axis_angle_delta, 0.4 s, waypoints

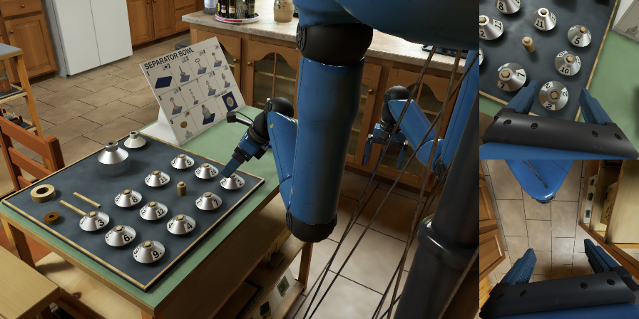R 360 -302 879, -2 1 -100, 75 66 -1, 94. L 445 211 960, 40 38 -83, 69 -72 0, 81. Base. Camera -429 647 1579, 75 -40 -53, -45 -89 2

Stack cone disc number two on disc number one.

right position: 0.0 0.0 0.0
left position: -0.4 0.6 -0.1; rotation: 0.43 -0.25 0.87 0.9
base: 0.0 0.0 0.0
